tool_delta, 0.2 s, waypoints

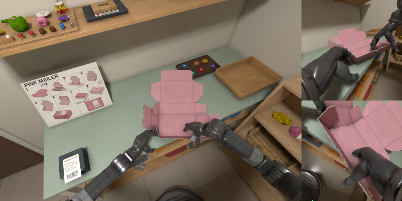R 195 792 321, 0 98 -19, -43 17 89, 96, tips 15 -12 123, 21 106 124, 4 104 126, -13 107 121, -28 104 102. L -15 768 287, 60 76 24, -17 42 -89, 61, tips 15 -9 125, 21 -86 125, 4 -85 125, -13 -85 122, -28 -87 109. Base. Camera 1640, -4 80 60, 100 4 0

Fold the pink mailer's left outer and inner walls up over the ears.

R502496509504501499500t500500500i501501500m502496502r500500500l501500499 L498491504505511484501t500500500i500499500m500500500r500498500l500500500 B500500500
